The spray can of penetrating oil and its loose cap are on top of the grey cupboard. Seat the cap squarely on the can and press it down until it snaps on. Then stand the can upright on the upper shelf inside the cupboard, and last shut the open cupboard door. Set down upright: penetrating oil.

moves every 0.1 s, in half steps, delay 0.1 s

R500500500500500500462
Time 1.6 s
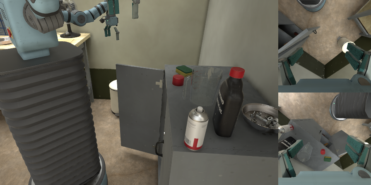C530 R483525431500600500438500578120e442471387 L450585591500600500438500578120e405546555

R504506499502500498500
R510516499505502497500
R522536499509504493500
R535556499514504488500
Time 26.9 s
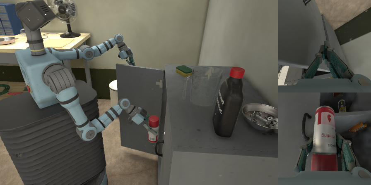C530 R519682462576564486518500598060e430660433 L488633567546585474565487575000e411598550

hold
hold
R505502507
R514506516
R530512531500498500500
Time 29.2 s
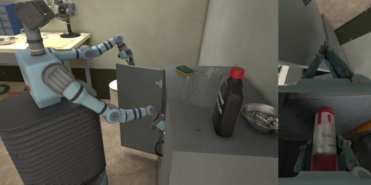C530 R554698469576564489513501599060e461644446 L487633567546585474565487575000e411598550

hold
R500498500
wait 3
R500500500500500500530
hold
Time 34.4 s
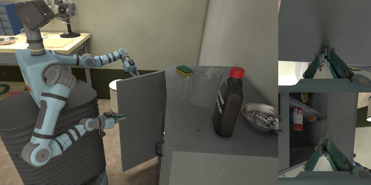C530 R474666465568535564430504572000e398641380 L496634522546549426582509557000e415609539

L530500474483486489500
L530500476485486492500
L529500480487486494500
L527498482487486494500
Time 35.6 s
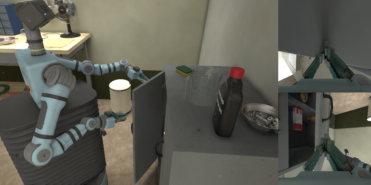C530 R476666468568535564430504572000e400646386 L511634511568523430568516571000e415615531

R552484558496502497500 L478500515510510503500
R550488544491504493500 L467500521516516504540
R534492519491504493500 L457500528521522509540
R518498499491504493500 L450502535525524512540
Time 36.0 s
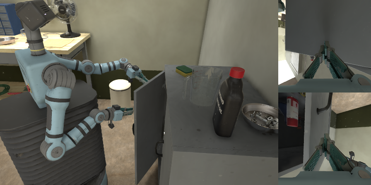C530 R486663478570535562432508573000e404655399 L507634513563529428572513568000e415616533

R514500490491504493500 L447500543528524514540
R514500490491504493500 L448498549528520516540
R520498485487506490500 L454498552526516516540
R531500478482510485500 L462500551524510516540
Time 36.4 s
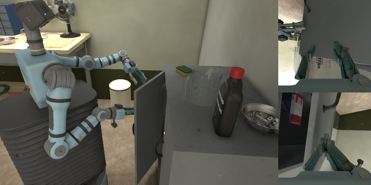C530 R489663477574535558434516574000e406656401 L497634522548547426581508558065e414610539

R543500472474514482500 L472500538518506513540
R549500467471516480500 L482500526511504508500
R556500466469518479500 L492498513505502505500
R557500468471518480500
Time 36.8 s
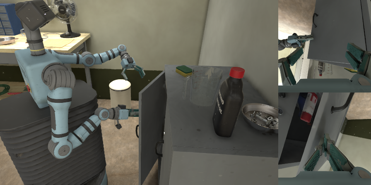C530 R498663472582534546443536574000e410657403 L491634530540560431583508555120e414606542

R557500472472516482500
R556500474474514484500 L498500500
R552500479478514487500
R549498483480512487500
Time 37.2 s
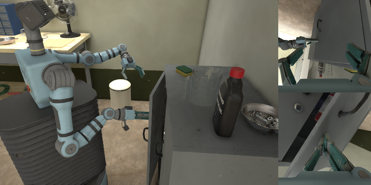C530 R510663466590530531457556570000e416658406 L490634531540561431583508555120e414605543

R544498486481512489500 L500500500
R540500488485510492500
R536500489487508494500
R534500491488508496500
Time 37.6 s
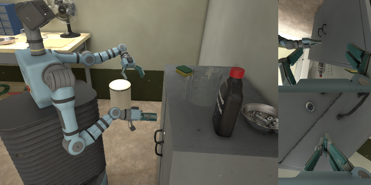C530 R519663463594526521467568565000e422659410 L490634531540561431583508555120e414605543

R527500494490506497500
R521500495494504497500
R512498498496504497500
R504498499
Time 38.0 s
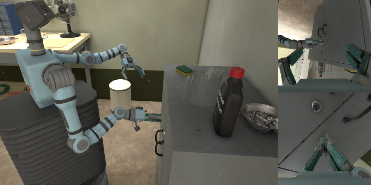C530 R525663462596525516471573562000e427659412 L490634531540561431583508555120e414605543

hold
hold
R490500503504498503500
R479500505508496503500
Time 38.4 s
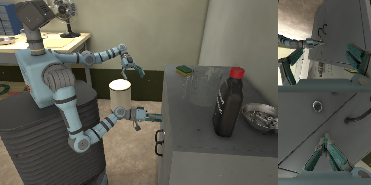C530 R526663462596524514472574562000e427659413 L490634531540561431583508555120e414605543

R458500510513492506500
R443500514519488509540
R433500518523486511540
R430500522526486514540
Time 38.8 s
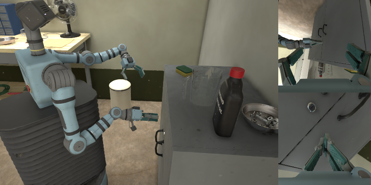C530 R516663464593527523465565567004e419659409 L490634531539561431583508555120e414604543

R438500523526486516540
R450500521522488513540
R467500515515490508540
R480500511509494505540
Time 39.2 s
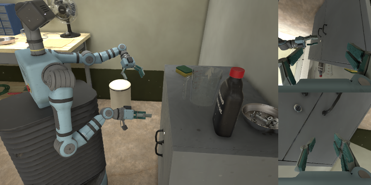C530 R505663467589531534454551573066e413658406 L490634531539561431583508555120e414604543

R491500507506496503535
hold
hold
hold
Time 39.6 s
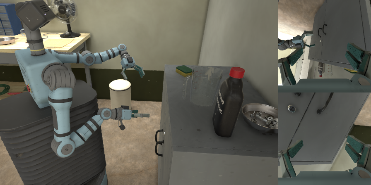C530 R503663469587532538451546574120e411658405 L490634531539561431583508555120e414605543

hold
hold
hold
hold
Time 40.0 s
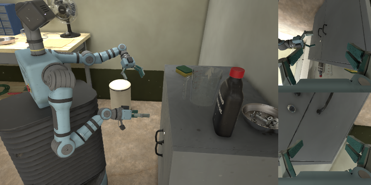C530 R503663469587532538450546573120e411658405 L490634531540561431583508555120e414605543

hold
hold
hold
hold
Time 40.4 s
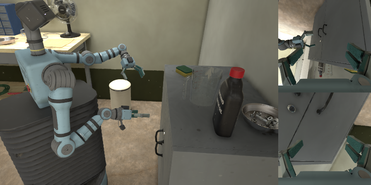C530 R503663469587532538450546573120e411658405 L490634531540561431583508555120e414605543

done
